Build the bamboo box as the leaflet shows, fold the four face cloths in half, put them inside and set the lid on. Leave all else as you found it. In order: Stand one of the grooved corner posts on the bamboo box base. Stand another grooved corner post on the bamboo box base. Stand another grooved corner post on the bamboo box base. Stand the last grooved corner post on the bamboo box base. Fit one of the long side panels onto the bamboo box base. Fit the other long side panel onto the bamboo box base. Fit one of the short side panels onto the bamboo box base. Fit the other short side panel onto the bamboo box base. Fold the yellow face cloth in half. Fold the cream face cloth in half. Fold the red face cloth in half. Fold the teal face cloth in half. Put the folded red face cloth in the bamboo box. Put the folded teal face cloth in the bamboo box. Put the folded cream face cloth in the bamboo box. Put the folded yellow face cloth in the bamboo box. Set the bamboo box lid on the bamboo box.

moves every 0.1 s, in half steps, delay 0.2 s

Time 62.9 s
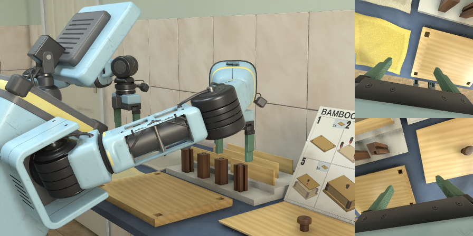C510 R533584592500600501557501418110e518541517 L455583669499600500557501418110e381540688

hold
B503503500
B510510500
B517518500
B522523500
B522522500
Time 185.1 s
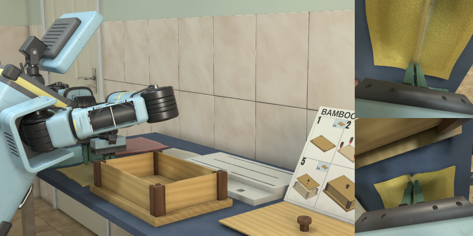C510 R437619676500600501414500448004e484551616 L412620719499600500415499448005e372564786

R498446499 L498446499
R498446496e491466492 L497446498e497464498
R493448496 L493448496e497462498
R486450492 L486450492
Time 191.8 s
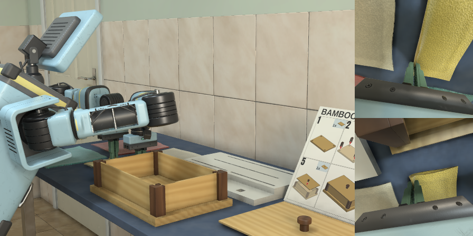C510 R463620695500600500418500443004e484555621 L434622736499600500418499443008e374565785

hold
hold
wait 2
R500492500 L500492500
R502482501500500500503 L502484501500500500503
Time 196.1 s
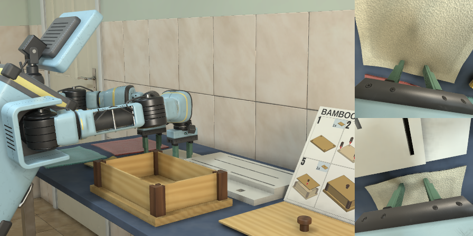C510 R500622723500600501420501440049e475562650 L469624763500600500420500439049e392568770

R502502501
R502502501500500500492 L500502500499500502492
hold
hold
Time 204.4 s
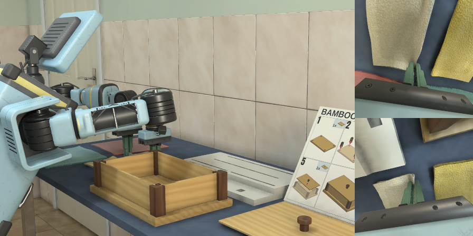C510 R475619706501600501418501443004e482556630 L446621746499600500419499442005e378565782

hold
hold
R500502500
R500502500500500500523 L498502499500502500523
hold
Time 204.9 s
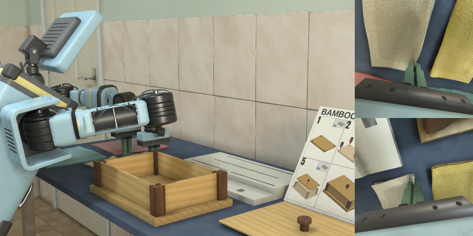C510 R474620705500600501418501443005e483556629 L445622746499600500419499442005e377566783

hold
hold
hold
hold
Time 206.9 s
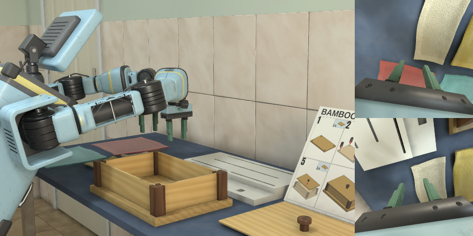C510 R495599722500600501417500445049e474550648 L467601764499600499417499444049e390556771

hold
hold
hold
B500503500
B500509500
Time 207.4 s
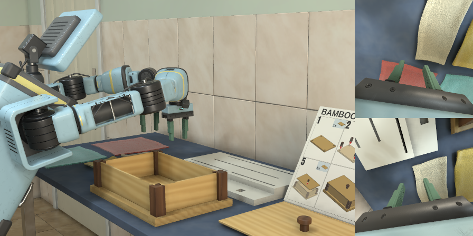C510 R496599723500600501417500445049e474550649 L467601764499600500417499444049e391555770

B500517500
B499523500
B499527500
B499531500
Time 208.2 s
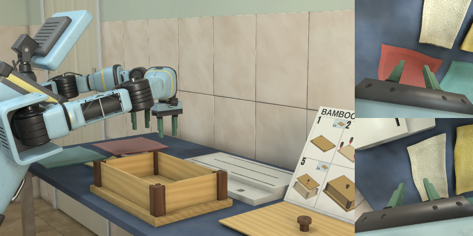C510 R485599738500600501417501445049e464550662 L456601780499600500417499444049e381555783

B500527500
B500523500
B500517500
B500510500
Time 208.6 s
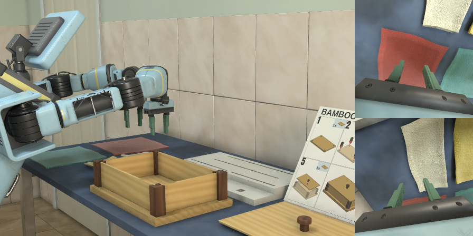C510 R477599749500600501417501445049e456550674 L448601790500600500417499444049e373555795

B500504500
hold
B500501500
B500502500
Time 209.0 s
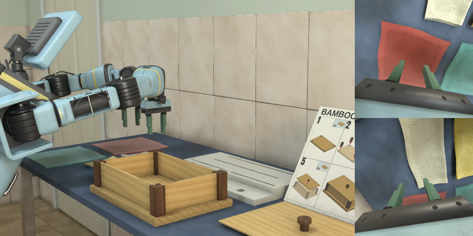C510 R475599752500600501417501445049e453550678 L446601794500600500417499444049e370555799

B499503500
B499504500
B500506500
B500506500
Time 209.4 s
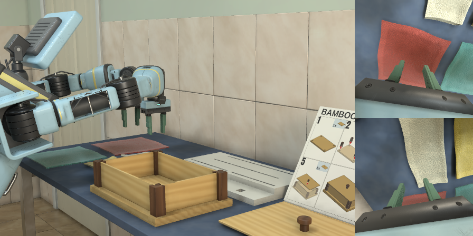C510 R474599753500600501417500445049e453550678 L446601794499600500417499444049e370555799

B500507500
B500507500
B500508500
B500509501
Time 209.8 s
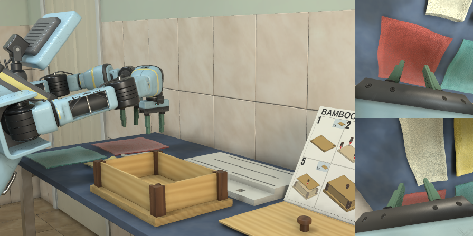C510 R473599755500600501417500445049e451550680 L444601797499600500417499444049e368555802

B500509500
B500509500
B500510500
B500510500
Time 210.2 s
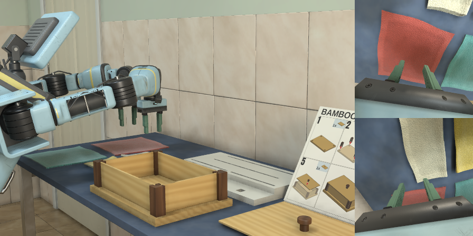C510 R470599758500600501417501445049e449550684 L442601800500600500417499444049e366555805

B500510500
B499511500
B499511500
B500511500
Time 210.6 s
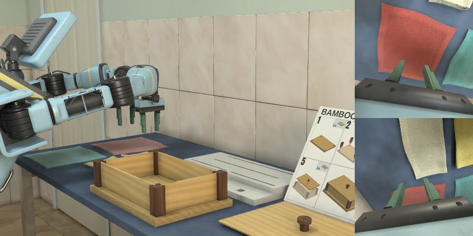C510 R468599762500600501417500445049e446550687 L439601803499600500417499444049e363555808

B500510500
B500510500
B500510500
B500510500
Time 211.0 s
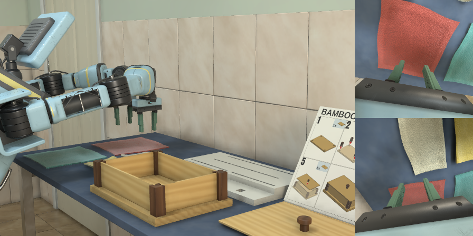C510 R465599766500600501417500445049e444550691 L436601807499600500417499444049e360555812

B500510500
B500509501
B500508501
B500507500
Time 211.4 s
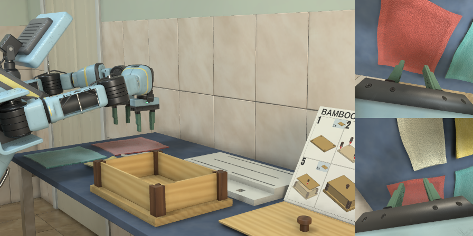C510 R463599769500600501417501445049e441550695 L434601811499600500417499444049e358555816

B500507499
B500506500
B499506500
B499505500
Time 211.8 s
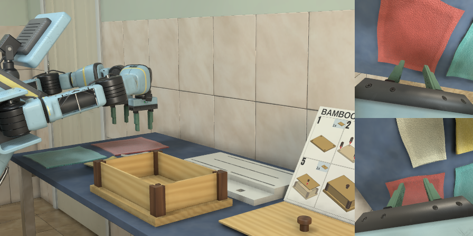C510 R461599772500600501417501445049e439550697 L432601813499600500417499444049e356555818

B500504500
L500500500 B500503500
hold
hold
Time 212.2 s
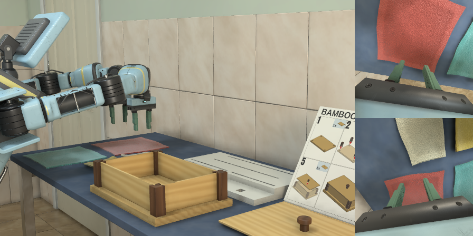C510 R459599773500600501417501444049e438550699 L431601815500600500417499444049e354555820

hold
hold
hold
hold
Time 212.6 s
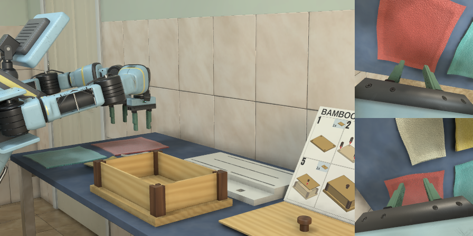C510 R459599773500600501417501445049e437550699 L431601815499600500417499444049e354555820

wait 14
R495526511500502500500 L500526512500502500500
R491552523 L500552523500504500500
R488566528500502500500 L498564529500504500500
R490562524498504499500 L498560527501506498500
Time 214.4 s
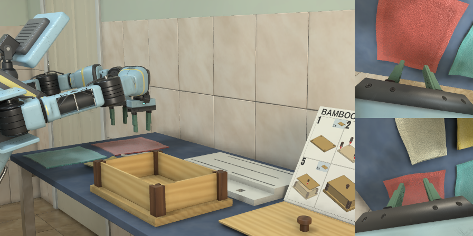C510 R458603775500600501416500445049e437551700 L430604817499600500417499445049e354557821

R491562518 L499558521
R494558513500502500500 L500556514
R497542505 L500542507
R500526500 L499526502
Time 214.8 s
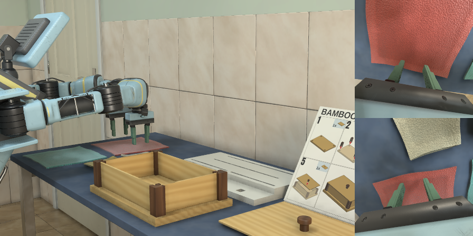C510 R456616780500600500415500447049e435559706 L430618822500600500415500447049e353564823

R500514500 L498514499
R500510500 L500510500
hold
hold
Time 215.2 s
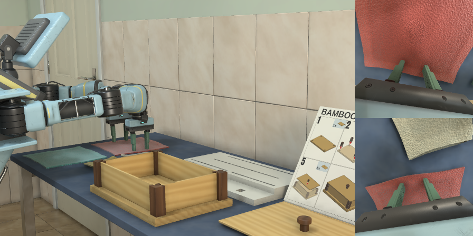C510 R456622780500600500415500447049e435562706 L430623822500600500415500447049e353568823

hold
L500502500
R500502500500500500493 L500504500500502500493
L500504500
L500504500500500500500
Le500494500
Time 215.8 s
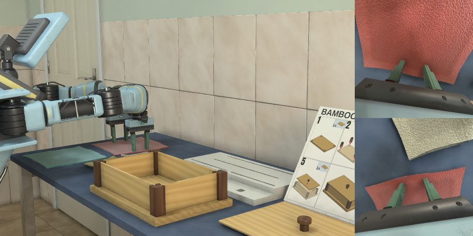C510 R456622780500600500415500447047e435562706 L430624822500600500415500448048e353568823

hold
hold
hold
R500502500500500500492 L500502500500500500492
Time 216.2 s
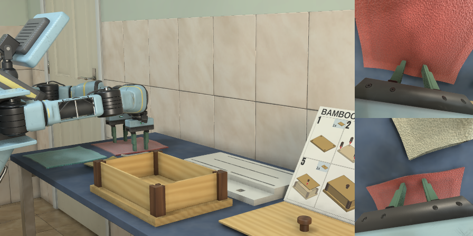C510 R456622780500600500415500447042e435562706 L430624822500600500415500448042e352567823

hold
hold
L502502501
R502502501499500502493 L502502501500500500493
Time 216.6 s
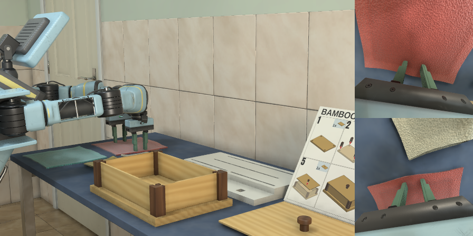C510 R456622780500600500415500447034e435562706 L430624822500600500415500448034e352567823

hold
R500502500500500500500
hold
R500502500500500500492 L500502500500500500492
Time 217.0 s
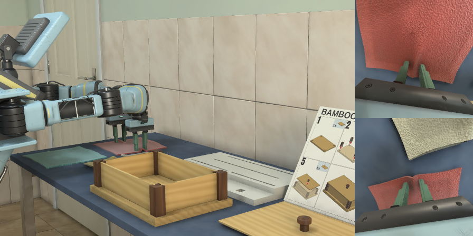C510 R456622780500600500415500447028e435562707 L430624822500600500415500448028e353567823

hold
hold
hold
R500502500500500500493 L500502500500500500493
hold
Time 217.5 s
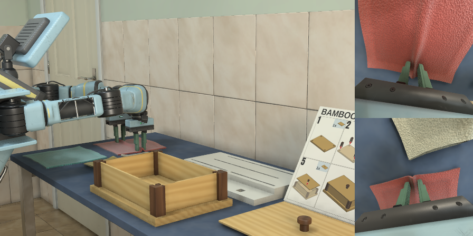C510 R456622780500600500415500447020e435562706 L430624822500600500415500448020e353567823

hold
hold
R502502501500500500493 L502502501500500500493
R502502501500500500493 L502502501500500500493
hold
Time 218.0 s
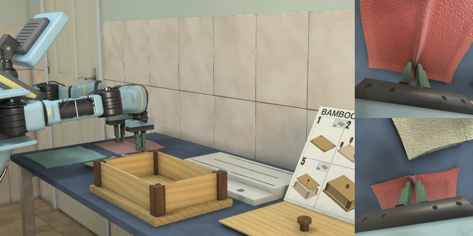C510 R456622780500600500415500447014e435562706 L430624822500600500415500448014e352567823

hold
hold
R500502500500500500490
hold
hold
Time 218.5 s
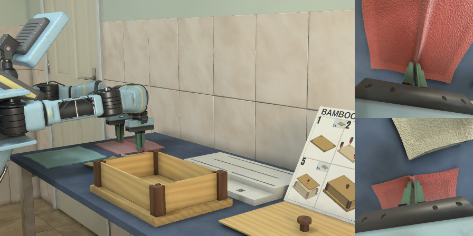C510 R456622780500600500415500447004e435562706 L430624822500600500415500448006e353567823

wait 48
R502498501 L500496500
R502490501 L502490501
R502476501 L502478501
R502464501 L502464501
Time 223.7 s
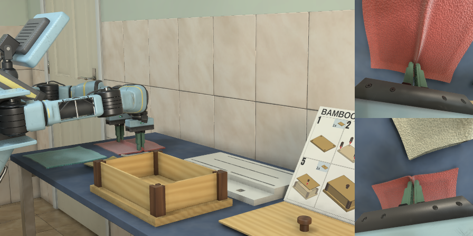C510 R456622780500600500415500447004e435562706 L430623822500600500415500448005e353567823

R502452501 L502450501
R503442502 L503444502
R505438503 L504440505
R507438504 L506438506
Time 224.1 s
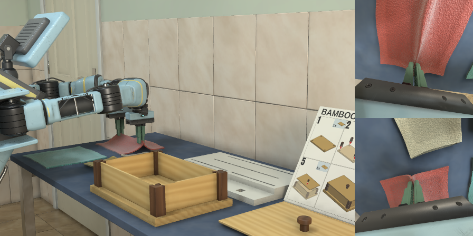C510 R457613781500600500415500447004e434559707 L431615823500600500415500448005e353564823

R507440507 L507438504
R508440505 L507440504
R507450504 L507448504
R505460503500502500500 L505460503
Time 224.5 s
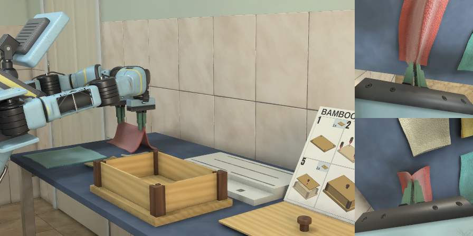C510 R458599782500600500415500447004e432553709 L432601824500600500415500448005e355557820

R502474504 L505476503
R503484502 L503486502
R502494501
L499498502
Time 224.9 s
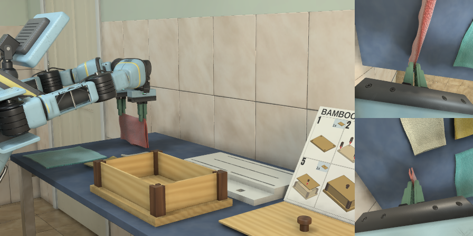C510 R459591782500600500415500448004e428549713 L433593824500600500415500448005e357553816

hold
hold
hold
hold
